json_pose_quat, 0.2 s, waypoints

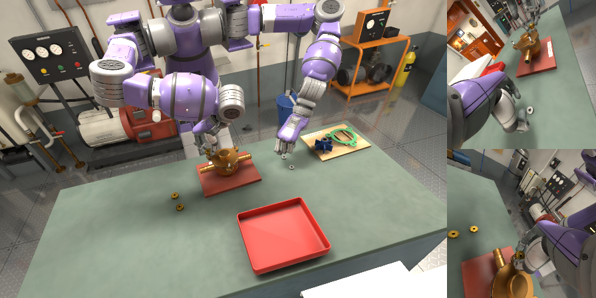R 386 -42 114, 0 0 -100, -77 -64 -1, 16, tips 15 30 124, 24 61 125, 6 61 125, -10 41 58. L 417 226 41, 0 0 -100, -50 87 0, 15, tips 17 -26 107, 17 -68 108, 6 -43 74, -10 -40 66. Base. Camera 952 -94 607, -74 14 -66, 28 95 -12
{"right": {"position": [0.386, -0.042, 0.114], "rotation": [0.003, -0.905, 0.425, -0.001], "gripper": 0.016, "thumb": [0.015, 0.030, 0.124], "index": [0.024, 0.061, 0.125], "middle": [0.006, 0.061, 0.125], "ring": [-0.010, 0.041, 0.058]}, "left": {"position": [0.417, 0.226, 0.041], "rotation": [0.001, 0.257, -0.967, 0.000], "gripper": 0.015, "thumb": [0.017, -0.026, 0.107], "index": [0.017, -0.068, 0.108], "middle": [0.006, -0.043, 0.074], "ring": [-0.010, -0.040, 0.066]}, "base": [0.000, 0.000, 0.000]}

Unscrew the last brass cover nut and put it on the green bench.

{"right": {"rotation": [0.003, -0.982, 0.189, -0.001], "gripper": 0.001, "thumb": [0.016, 0.045, 0.120], "index": [0.023, 0.054, 0.123], "middle": [0.006, 0.054, 0.122], "ring": [-0.010, 0.042, 0.056]}, "left": {"position": [0.417, 0.225, 0.041], "index": [0.017, -0.069, 0.107], "ring": [-0.010, -0.040, 0.065]}}
